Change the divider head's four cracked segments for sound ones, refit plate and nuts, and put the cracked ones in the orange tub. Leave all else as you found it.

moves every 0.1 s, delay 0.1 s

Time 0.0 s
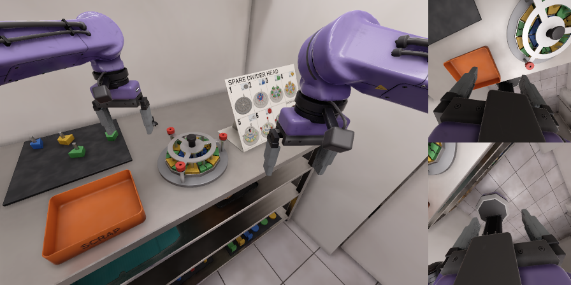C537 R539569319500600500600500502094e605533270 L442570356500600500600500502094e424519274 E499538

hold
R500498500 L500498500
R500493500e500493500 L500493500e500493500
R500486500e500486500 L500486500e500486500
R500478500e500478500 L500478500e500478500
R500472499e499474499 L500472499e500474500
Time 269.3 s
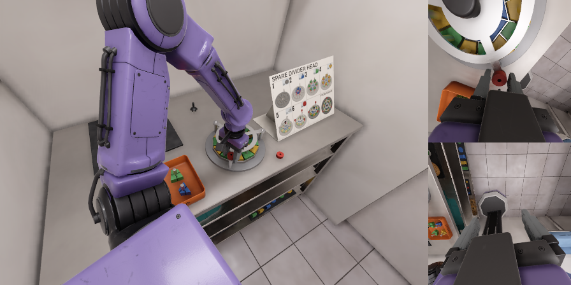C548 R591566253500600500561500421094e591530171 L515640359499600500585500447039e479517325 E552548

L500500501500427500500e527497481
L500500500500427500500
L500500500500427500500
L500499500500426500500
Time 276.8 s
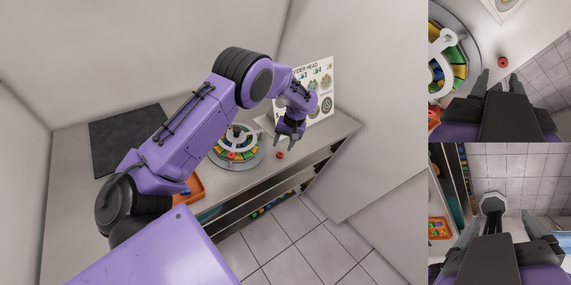C548 R591567253500600500561500421094e591530171 L570645373499600499593500464047e513546330 E552548

L503522503501495499500
hold
hold
L499500500500500500500
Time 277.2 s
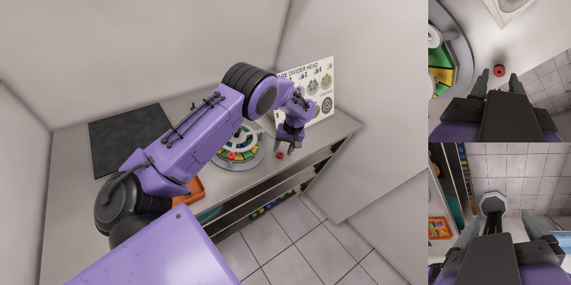C548 R591566253500600500561500421094e591530171 L571650374500600500595500469047e515550331 E552548

hold
hold
hold
L500506500
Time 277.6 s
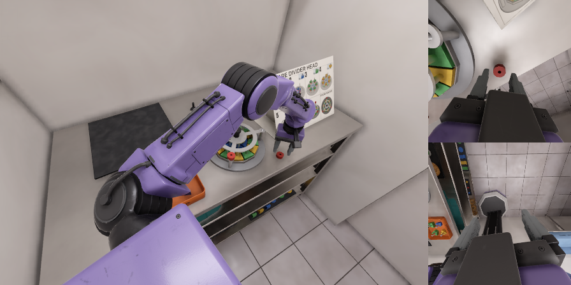C548 R591566253500600500561500421094e591530171 L571650374500600500595500469047e515550331 E552548

L500513500500500500497
L500521500
L500523500
L500519500
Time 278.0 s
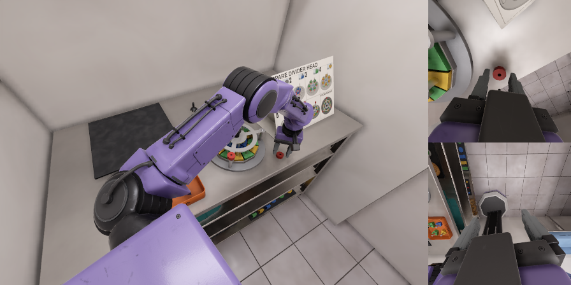C548 R591566253500600500561500421094e591530171 L571656374500600500595500469044e516554332 E552548

L500511500
L500505500
hold
hold
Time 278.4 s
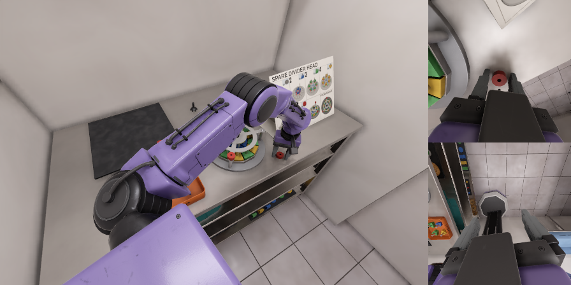C548 R591566253500600500561500421094e591530171 L571659374500600500595500469044e517556332 E552548

L500500500500500500460
L500500500500500500460
L499500500500500500468
hold
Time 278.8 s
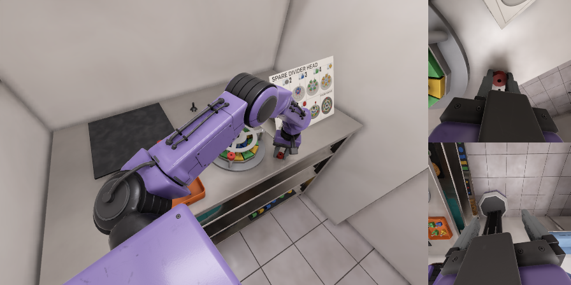C548 R591566253500600500561500421094e591530171 L571659374500600500595500469030e517556332 E552548

L500499500
L500496500
L500492500
L500487500
L500485500
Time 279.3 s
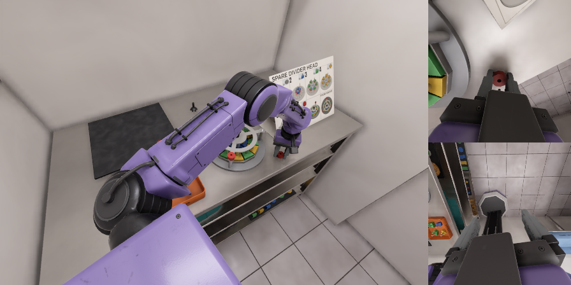C548 R591566253500600500561500421094e591530171 L571657374500600500595500469030e517554332 E552548

L500488500
L500493500
hold
hold
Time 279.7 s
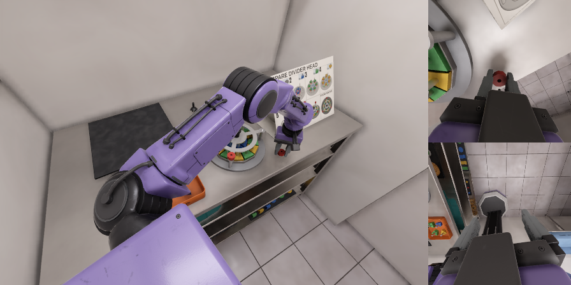C548 R591566253500600500561500421094e591530171 L571654374500600500595500469030e516553331 E552548

L500491500
L499480500500499500500
L497462501500497500500
L494448502500494500500
L488439506500488500500
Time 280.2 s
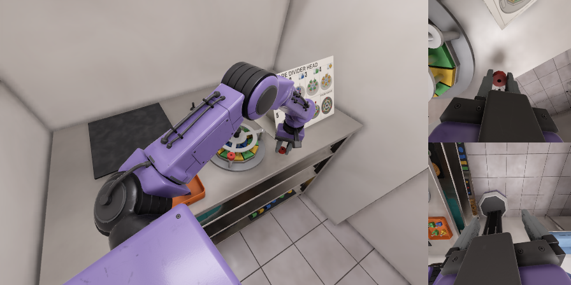C548 R591567253500600500561500421094e591530171 L571649374500600500595500470030e515549330 E552548

L480438510500481501500
L468448516499469501500
L458460521499458501500
L449477526499448500500
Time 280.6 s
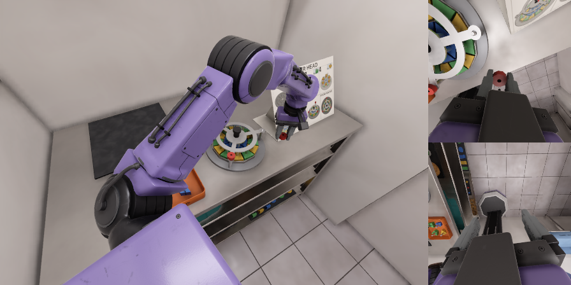C548 R591567253500600500561500421094e591530171 L564627378500600500600500495030e507534327 E552548

L445489528500444500500
L443497529500442500500
L443499529500442501500
L443499529500442501500
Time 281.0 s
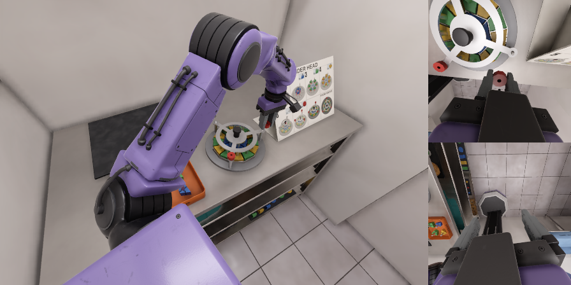C548 R591566253500600500561500421094e591530171 L546623387501600500583500556030e501529327 E552548

L442500529500442501500
L442500530500442500500
L442500530500442500500
L443501530500442500500
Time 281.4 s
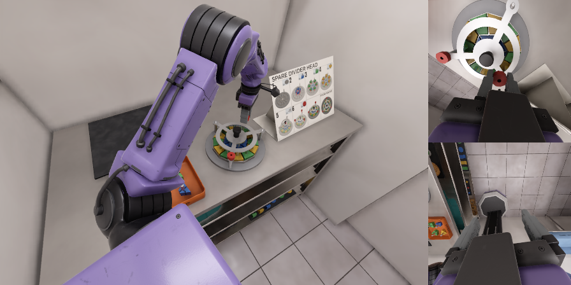C548 R591566253500600500561500421094e591530171 L529623396500600499537500593030e499529328 E552548

L444504529500443500500
L447513527500446500500
L452524524501451501500
L465531517501465501500
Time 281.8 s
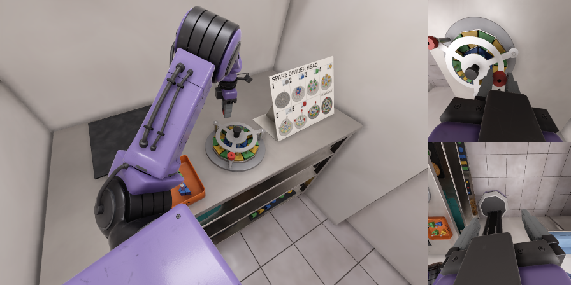C548 R591566253500600500561500421094e591530171 L508625407501600499464501593030e495532335 E552548

L480532510501480501500
L493524504
L499514501
hold
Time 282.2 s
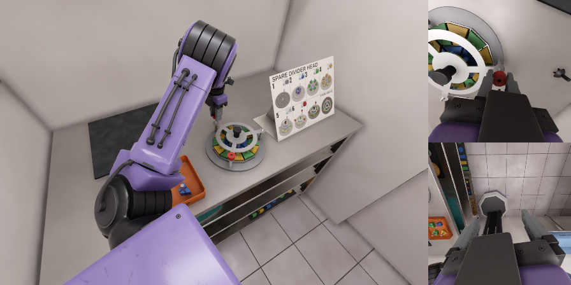C548 R591566253500600500561500421094e591530170 L501635411500600500443500582030e496537338 E552548

hold
hold
hold
L500501499
L499502498
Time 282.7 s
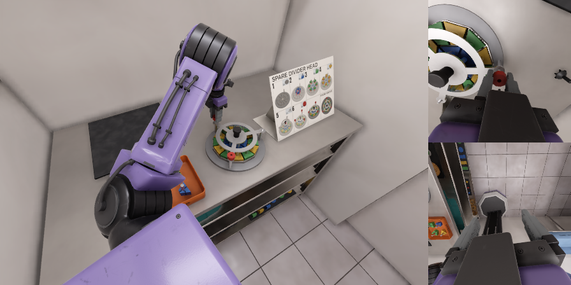C548 R591566253500600500561500421094e591530171 L501636411500600501443500582030e496538339 E552548

L499503498
L499504499
L500505500
L500506500
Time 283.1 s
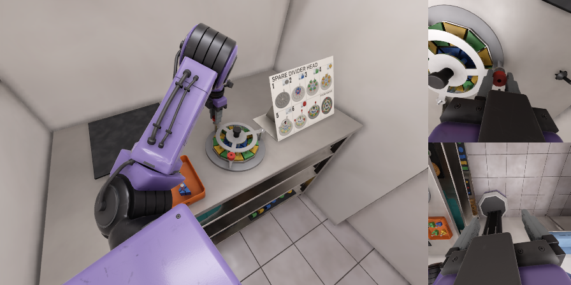C548 R591566253500600500561500421094e591530171 L501637410500600501443500582030e496538339 E552548

L500506500
L500505500
L500504500
L500504500
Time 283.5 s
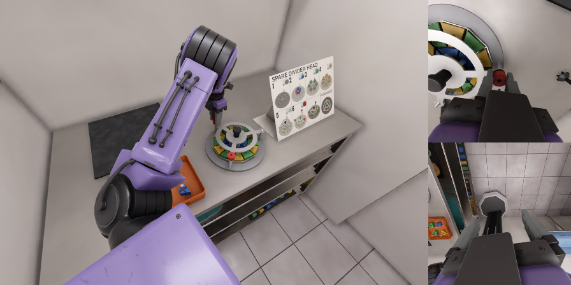C548 R591567253500600500561500421094e591530171 L501639410500600500443500582030e496539339 E552548

L500505500
L500500500
hold
hold
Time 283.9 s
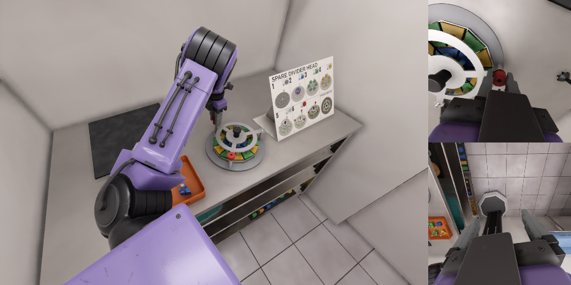C548 R591567253500600500561500421094e591530171 L501639411500600500443500582030e496539340 E552548

hold
hold
hold
L499501500500524500500
L499501500500548500500
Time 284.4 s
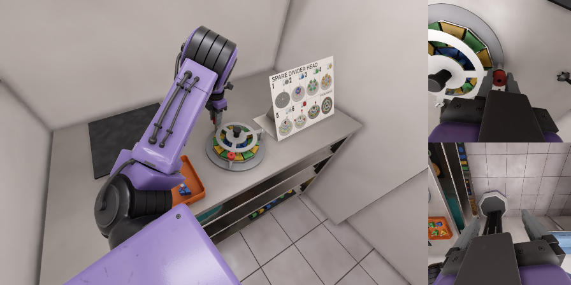C548 R591566253500600500561500421094e591530171 L501639410500600500447500585030e496539340 E552548

L499501500500567500500
L499501500500572500500
L499502500500574500500
L499502500500574500500
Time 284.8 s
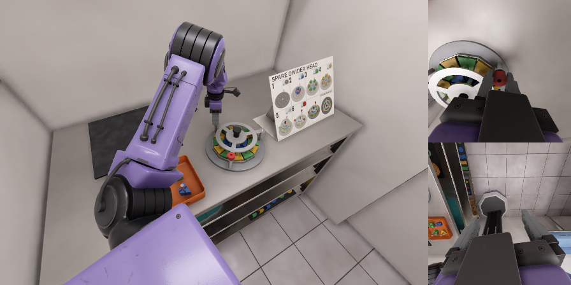C548 R591567253500600500561500421094e591530171 L501639411500600500524500597030e489537342 E552548

L499502500500574500500
L499502500500574500500
L499502500500574500500
L499502500500574500500
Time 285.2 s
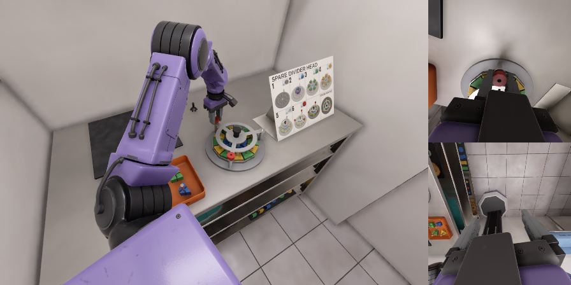C548 R591567253500600500561500421094e591530171 L501639411500600500584500555030e483536344 E552548

L499502500500574500500
L499502500500574500500
L499502500500574500500
L499502500500574500500e471509509
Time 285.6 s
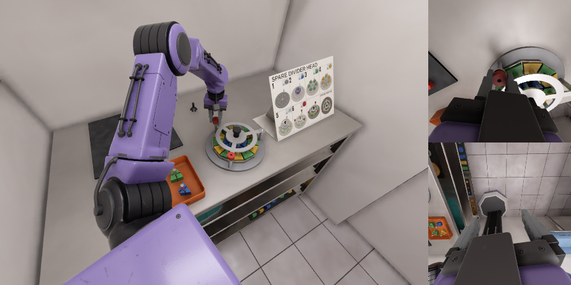C548 R591567253500600500561500421094e591530171 L501639411500600500596500472030e474537347 E552548

L499502500500574500500
L499502500500574500500
L499502500500574500500
L499502500500574500500e472516507
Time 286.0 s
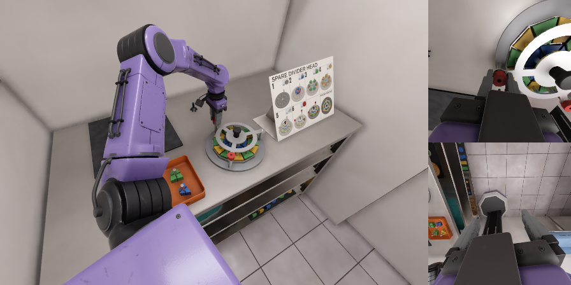C548 R591567253500600500561500421094e591530171 L501639411500600500531500405030e463541350 E552548

L499502500500574500500
L499502500500574500500
L499502500500574500500
L499502500500574500500e476521505
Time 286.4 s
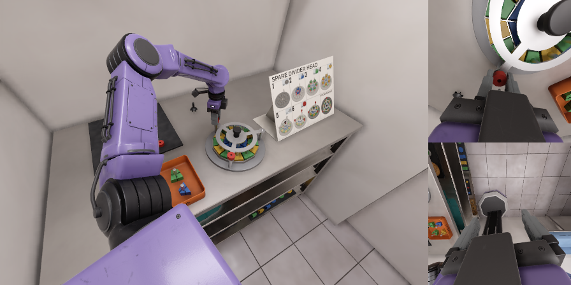C548 R591566253500600500561500421094e591530171 L501639411499600500448500414030e454547352 E552548

L499502500500574500500
L499502500500570500500
L499502500500550500500
L499502500500527500500
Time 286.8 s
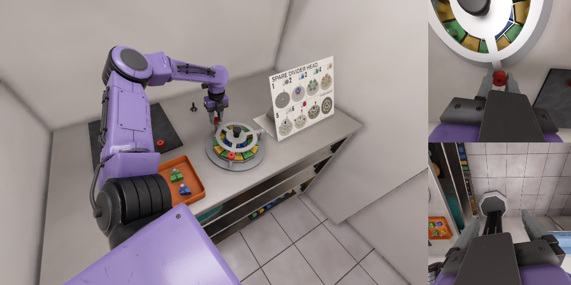C548 R591566253500600500561500421094e591530171 L501639411500600501403500477030e448553353 E552548

hold
hold
hold
hold
L500502500500499500510
